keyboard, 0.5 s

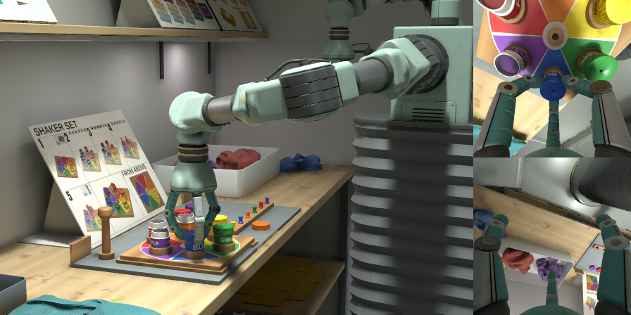R 304 142 2094, 0 100 0, -50 0 -87, 142, tips 0 -82 147, 71 41 147, -71 41 147. L -85 377 1340, -1 100 0, 73 0 69, 34, tips 0 25 145, 19 -13 145, -25 -10 145. Base. Camera 447, 0 16 99, 100 0 0

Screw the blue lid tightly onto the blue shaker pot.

L> a1 w1 e15 x15
